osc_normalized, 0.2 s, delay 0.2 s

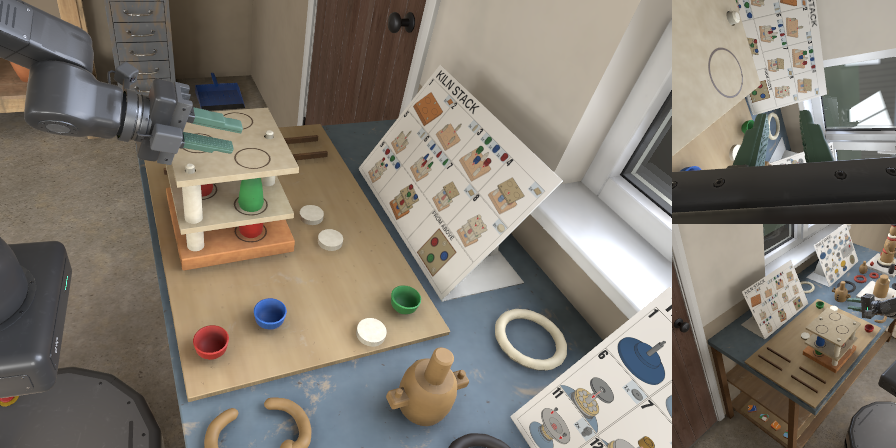R 450 54 291, 94 9 -32, 32 -10 94, 30. Base. Camera 386 -615 724, 27 70 -66, 96 -25 13

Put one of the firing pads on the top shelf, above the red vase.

[0.124, -0.113, -0.117, -0.116, 0.181, 0.079, -0.15, 0.000, 0.000, 0.000]
